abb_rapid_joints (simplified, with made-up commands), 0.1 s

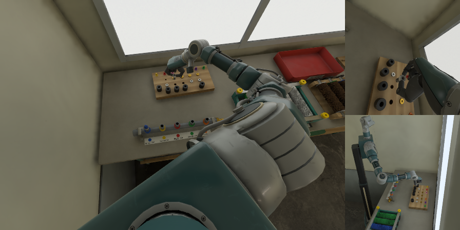R joints 16 56 -22 85 81 -55 -44, 522 -339 136, 2 -2 -100, 73 68 0, 6, tips 18 32 106, 18 62 108, 7 44 65, -10 41 59, -22 41 53. Torso joints 907. Base. Head -34 66. Camera 103 -40 754, 33 -23 -91, -57 -82 0
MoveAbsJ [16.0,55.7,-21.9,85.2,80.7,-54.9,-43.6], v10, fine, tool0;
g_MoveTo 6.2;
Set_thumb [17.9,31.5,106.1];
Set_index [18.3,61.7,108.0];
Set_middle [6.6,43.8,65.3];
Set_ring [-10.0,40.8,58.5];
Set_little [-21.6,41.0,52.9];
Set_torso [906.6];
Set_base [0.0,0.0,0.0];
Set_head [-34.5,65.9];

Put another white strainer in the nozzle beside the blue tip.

MoveAbsJ [9.4,59.6,-20.9,97.7,76.9,-52.2,-32.9], v500, fine, tool0;
g_MoveTo 2.3;
Set_thumb [18.0,33.1,104.9];
Set_index [18.1,58.4,105.7];
Set_middle [6.6,43.8,65.2];
Set_ring [-10.0,41.4,58.0];
Set_little [-21.2,40.9,52.9];
Set_base [-0.2,0.0,0.0];
